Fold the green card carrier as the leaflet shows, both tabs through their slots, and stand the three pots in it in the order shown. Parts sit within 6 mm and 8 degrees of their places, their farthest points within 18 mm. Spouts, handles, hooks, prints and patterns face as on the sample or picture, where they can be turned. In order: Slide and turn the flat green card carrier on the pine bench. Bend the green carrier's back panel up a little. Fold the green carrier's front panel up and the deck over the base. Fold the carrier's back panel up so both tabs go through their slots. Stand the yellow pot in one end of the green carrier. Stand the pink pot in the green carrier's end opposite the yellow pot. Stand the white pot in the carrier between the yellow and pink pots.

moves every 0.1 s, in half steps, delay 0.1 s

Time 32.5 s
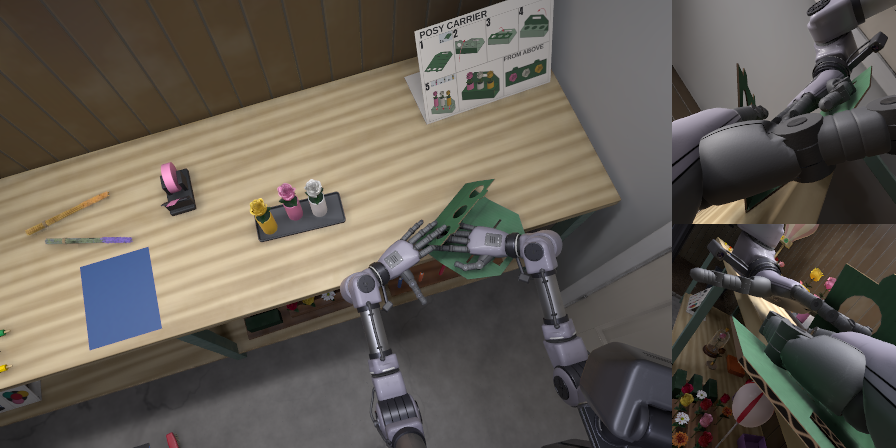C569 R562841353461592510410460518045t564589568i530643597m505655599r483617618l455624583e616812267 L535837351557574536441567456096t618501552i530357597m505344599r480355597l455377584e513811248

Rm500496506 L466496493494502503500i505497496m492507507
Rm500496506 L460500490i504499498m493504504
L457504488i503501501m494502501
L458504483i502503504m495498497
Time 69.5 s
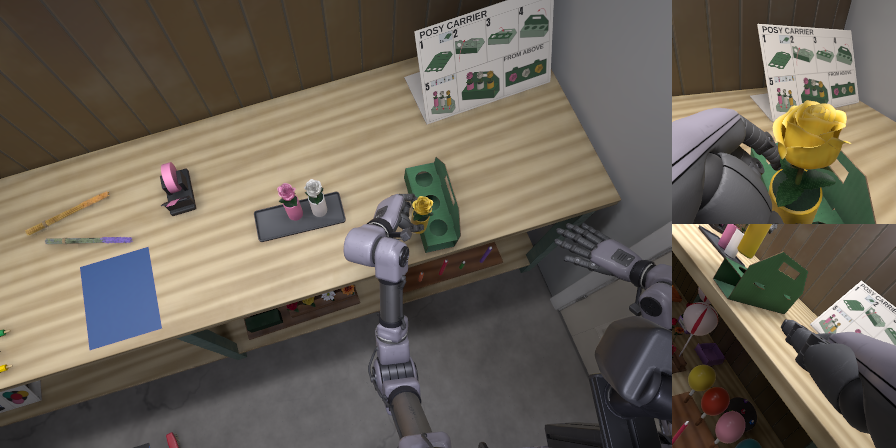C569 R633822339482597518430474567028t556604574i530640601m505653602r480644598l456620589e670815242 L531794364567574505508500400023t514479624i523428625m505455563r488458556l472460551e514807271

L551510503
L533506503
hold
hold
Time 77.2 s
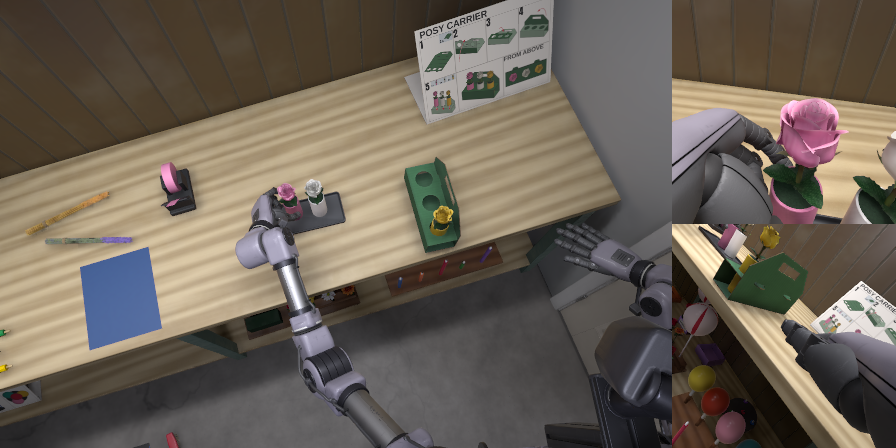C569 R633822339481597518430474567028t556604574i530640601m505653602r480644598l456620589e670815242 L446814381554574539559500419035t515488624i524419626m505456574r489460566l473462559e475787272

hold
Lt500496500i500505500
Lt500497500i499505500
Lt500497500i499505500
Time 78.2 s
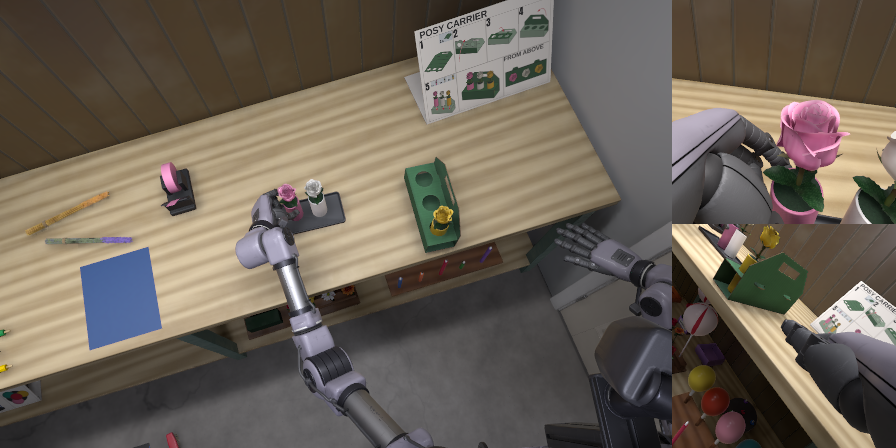C569 R633822339481597518430474567028t556604574i530640601m505653602r480644598l456620589e670815242 L446814381554574539559500419023t515481624i523428626m505456572r489460564l473462557e475787272

L502462491m500500497r500500497l500500498
L506450476500502500500t503484497i499514497m500500497l500500498
L510456450500508500500m500500497r500500497l500500498
L519476423501512499500m500500497r500499497l500499498
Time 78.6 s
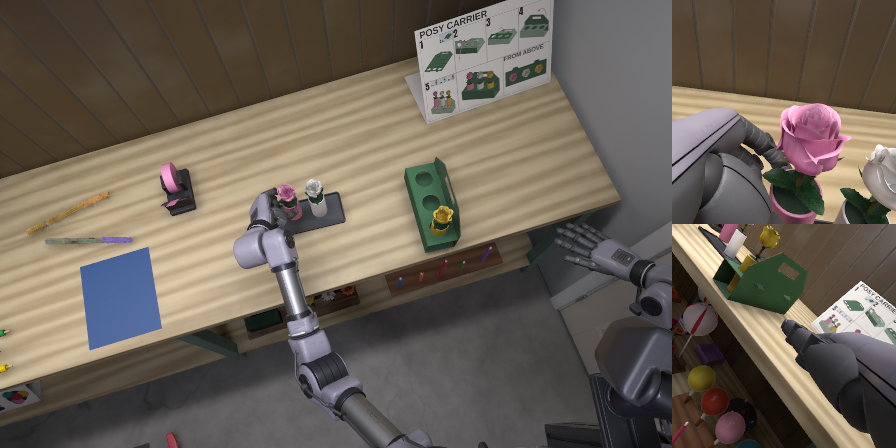C569 R633822339481597518430474567028t556604574i530640601m505653602r480644598l456620589e670815242 L447805378554575539558500419023t514480624i523429626m505456569r489460561l473462555e473787269

L530494411501516499500
L544496410500518500500i499515496m500500497r500499497l500499498
L561490436499518499500
L584484471500516497500
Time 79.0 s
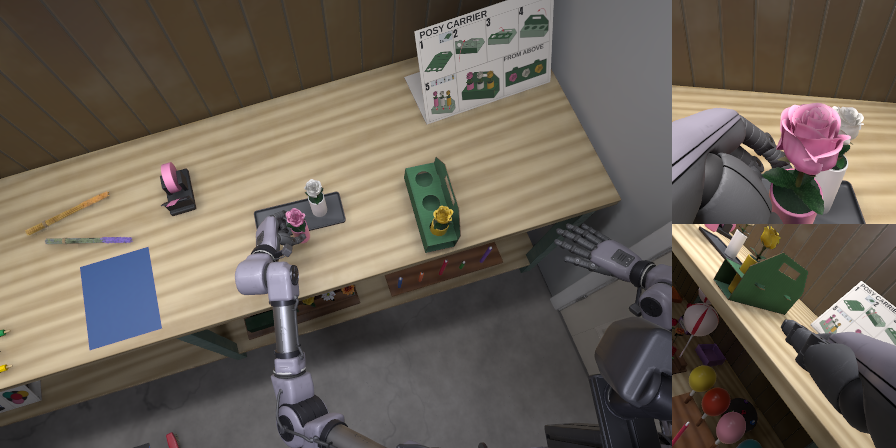C569 R633822338481597518430474567028t556604574i530640601m505653602r480644598l456620589e670815242 L455803359558575533549500413022t514480624i523429626m505456565r488458557l473461553e462789247

L595480500500514497500t504484497m500499498r500499499l500499498
L598480514501514499500
L597480518500514500500
L597480518500512500500
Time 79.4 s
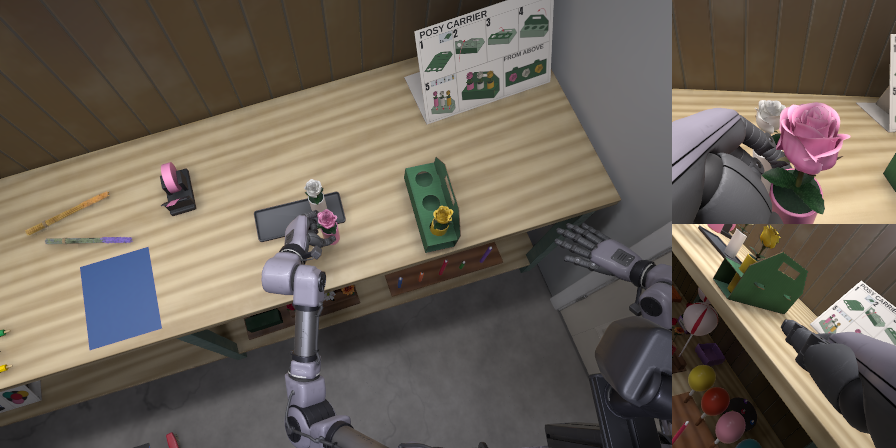C569 R633822339482597518430474567028t556604574i530640601m505653602r480644598l456620589e670815242 L476799359561574527539500408023t514480624i523429626m505455563r488457556l472460551e465794246

L599478520500512500500
L597480521499512499500
L592482533499514499500
L584486550500514500500
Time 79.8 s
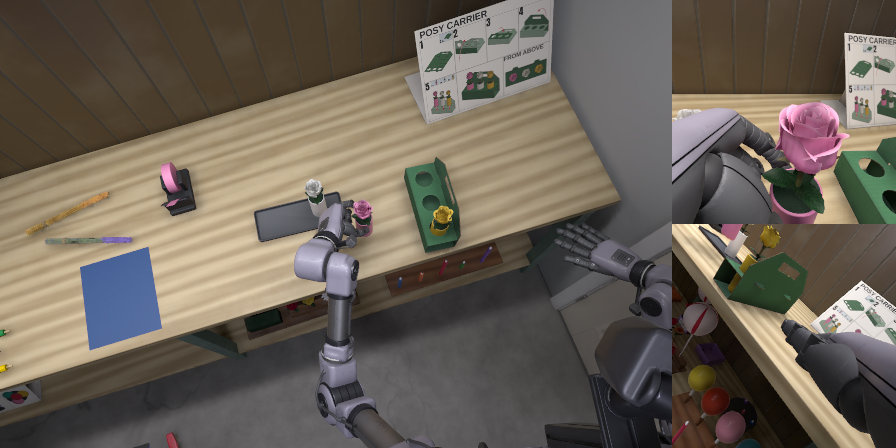C569 R633822339482597518430474567028t556604574i530640601m505653602r480644598l456620589e670815242 L497795363564574521531500405023t514480624i523429626m505455563r488457556l472460551e481802258

L572492569500516500500
L560498582500516500500
L551500587500516500500
L548500590501516501500
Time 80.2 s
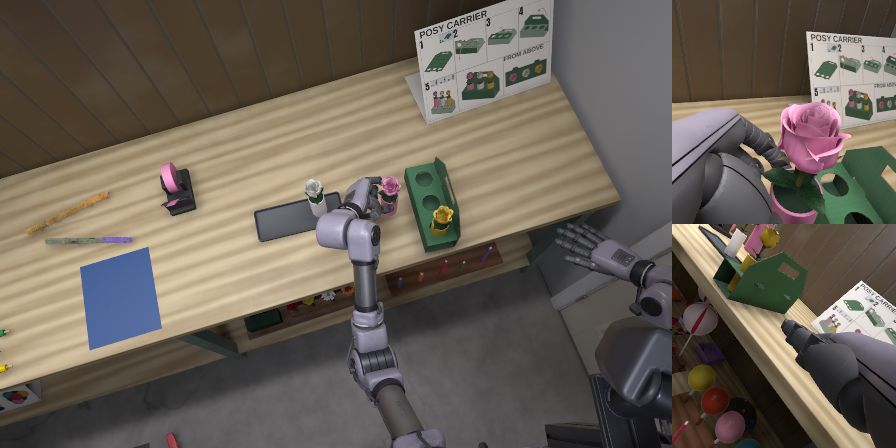C569 R633822339482597518430474567028t556604574i530640601m505653602r480644598l456620589e670815242 L512793378566574513519499402023t515480624i523429626m505455563r488457556l472460551e500799276

L549500588501516501500
L552502583500514500500
L557506565500510500500
L561510537
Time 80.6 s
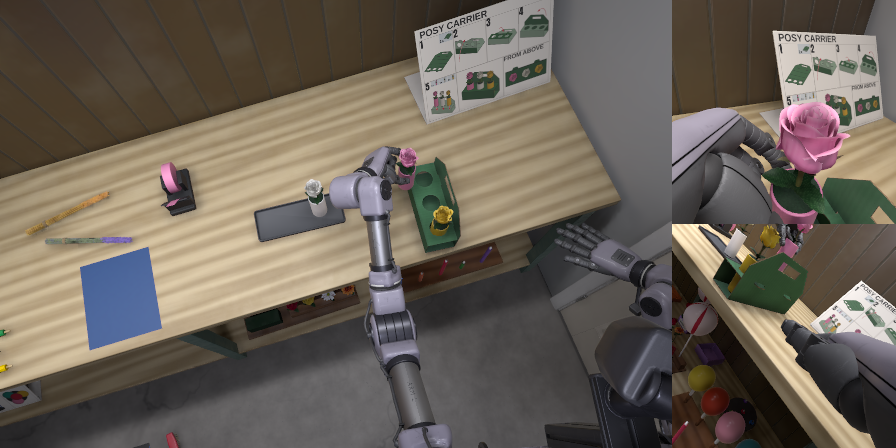C569 R633822339482597518430474567028t556604574i530640601m505653602r480644598l456620589e670815242 L523794396567574504507499400023t515480624i523429626m505455563r488457556l472460551e511784293

L556512516501500501500
L544512505
L527506503
L510502501
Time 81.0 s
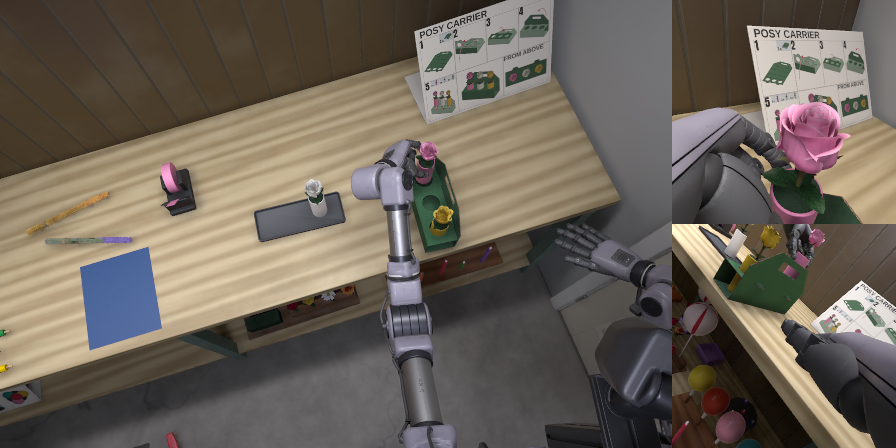C569 R633822339482597518430474567028t556604574i530640601m505653602r480644598l456620589e670815242 L535796400567575504506500400023t515480624i523429626m505455563r488457556l472460551e519781296

hold
hold
L500500500
L500504503
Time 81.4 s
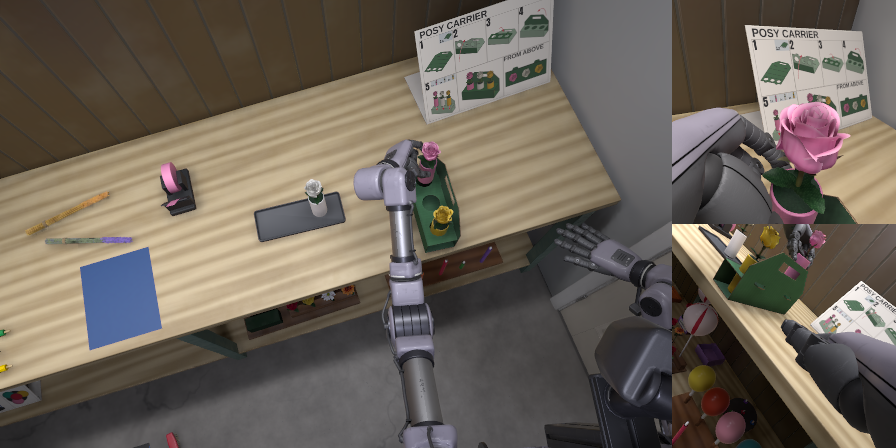C569 R633822339481597518430474567028t556604574i530640601m505653602r480644598l456620589e670815242 L535796400567575504506500400023t515480624i523429626m505455563r488457556l472460551e520781296

L499512504497500497500
L499520504
L497522503
L499526501499500501500
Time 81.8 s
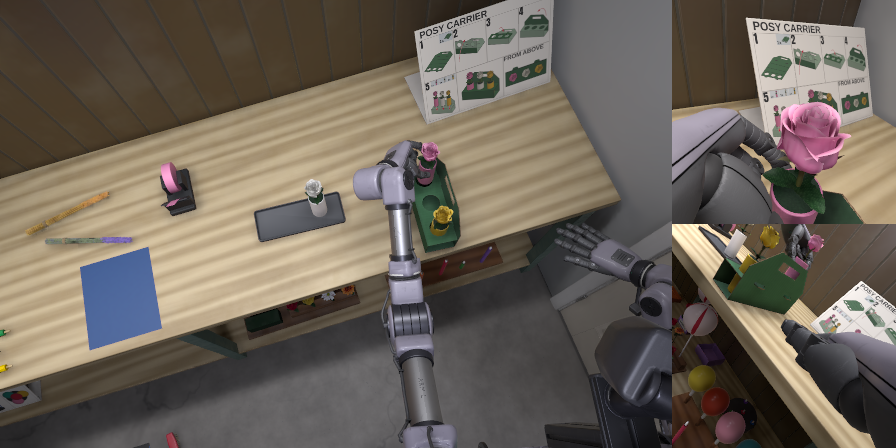C569 R633822339481597518430474567028t556604574i530640601m505653602r480644598l456620589e670815242 L535799400567574503506498400023t515480624i523429626m505455563r488457556l472460551e520781296

L500532500
L500536500
L500540500
L500540500
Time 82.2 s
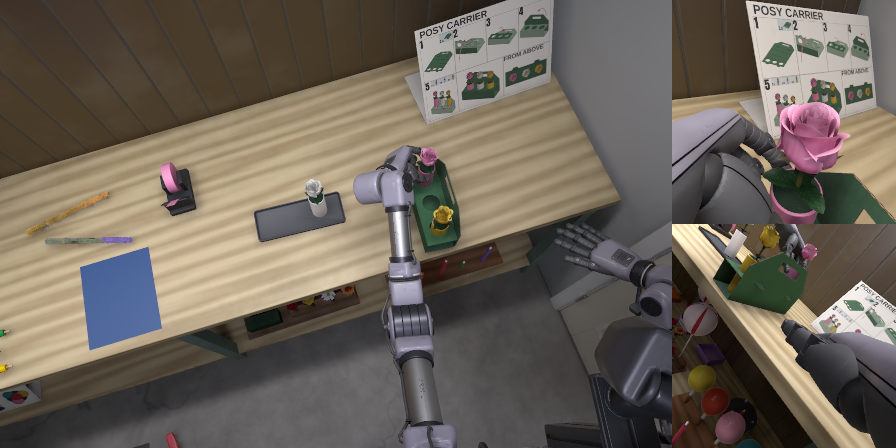C569 R633822339482597518430474567028t556604574i530640601m505653602r480644598l456620589e670815242 L535806400567574502506498400023t515480624i523429626m505455563r488457556l472460551e520782296

L500536500
L500528500
L500520500
L500512500
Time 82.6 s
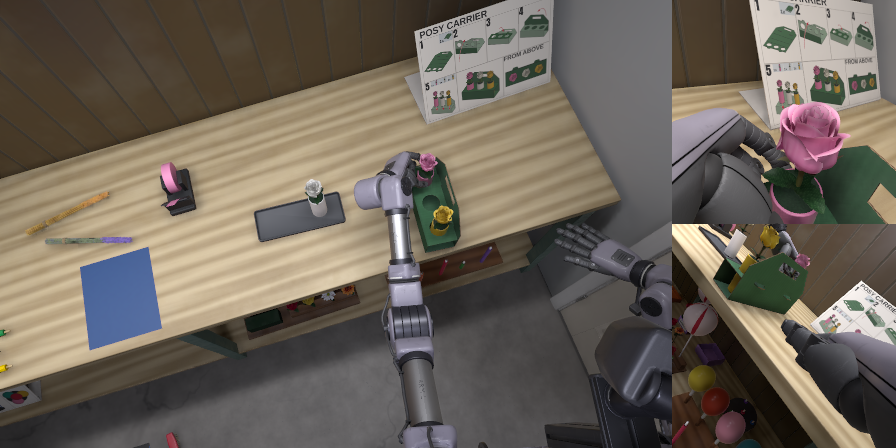C569 R633822339481597518430474567028t556604574i530640601m505653602r480644598l456620589e670815242 L535814400567574502506498400023t515480624i523429626m505455563r488457556l472460551e520783295

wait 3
Lt501492499i499507499
Lt499500500i500501500
Lt500501500i500499500
hold
